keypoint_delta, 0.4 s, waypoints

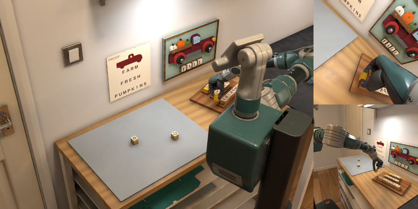R 285 1121 1572, 7 100 -4, -69 8 72, 11, tips 15 28 124, 15 64 125, 7 45 62, -10 42 56, -22 41 51. Base. Camera 1220, 0 60 80, 100 0 0

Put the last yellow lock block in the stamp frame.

R529515522498500512509499492t501515496i502486496m500500500r499501499l500500500 B500500500
